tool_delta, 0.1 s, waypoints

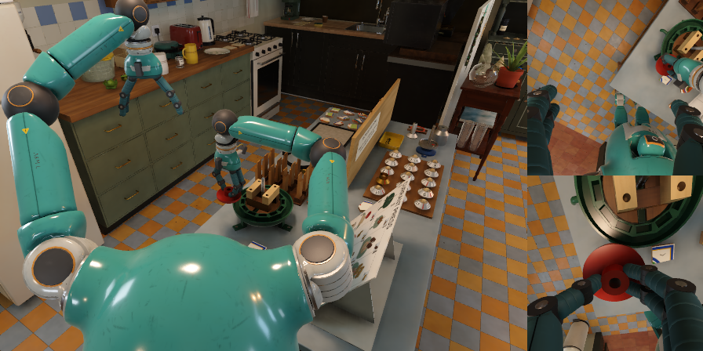R -104 627 834, 0 100 0, 80 0 -60, 22, tips 0 -22 143, 12 17 145, -12 17 146. L -296 350 820, 0 100 0, 100 0 2, 126, tips 0 75 145, 12 -74 147, -12 -74 147. Base. Camera 803, 1 57 82, 100 -1 0

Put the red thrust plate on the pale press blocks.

R546517480500500496486t500519492i500484494m500484494 L499500500500500500500 B499500500
